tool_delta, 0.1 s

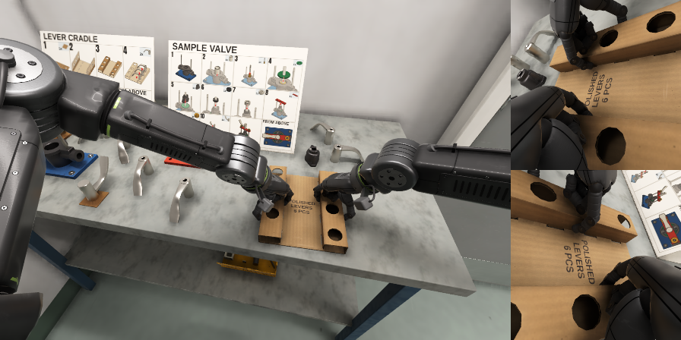R 183 452 344, 7 99 -9, -63 12 77, 43, tips 14 1 99, 13 78 100, 5 37 63, -8 34 56, -18 33 50. L 40 450 337, -9 99 -7, -80 -12 -59, 45, tips 14 0 100, 13 -80 100, 5 -36 63, -8 -33 56, -18 -33 50. Base. Camera 1349, 0 69 73, 100 0 0

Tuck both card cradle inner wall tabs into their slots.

R499501505501499494484t500501499i497486499m500500499r500500500l501500500 L498497507498500504485t507498500i494522498m499499501r500500500l500500500 B500500500
